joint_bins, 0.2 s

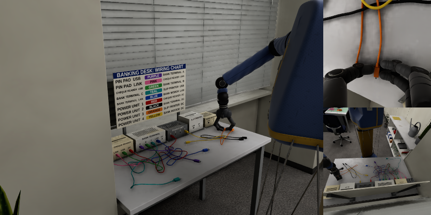R joints 74 79 -110 100 -62 -13 108, 504 -687 5, -8 -10 -99, 100 3 -8, 13, tips 0 -18 158, 15 17 160, -15 17 160. Torso joints 856. Camera 118 1081 721, 44 -85 -29, -89 -45 -2

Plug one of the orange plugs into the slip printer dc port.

128 128 128 128 128 128 128 10 128 130 128 128 127 128 128 126 128 128
